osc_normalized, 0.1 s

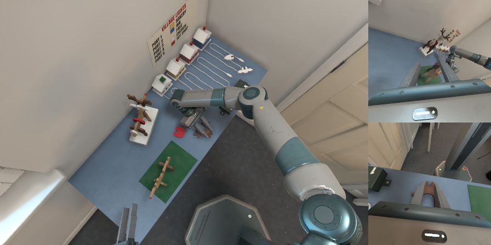R 406 -484 18, -69 16 -71, 22 98 0, 31. L 571 -24 200, 37 -87 -33, -44 -47 76, 62. Base. Camera 408 -164 1119, 11 -28 -95, -92 -40 1

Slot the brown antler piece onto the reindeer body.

[0.004, 0.021, 0.095, 0.018, -0.021, 0.021, 0.68, 0.000, 0.000, 0.000, 0.000, 0.000, 0.000, 0.03, 0.000, 0.000, 0.000]
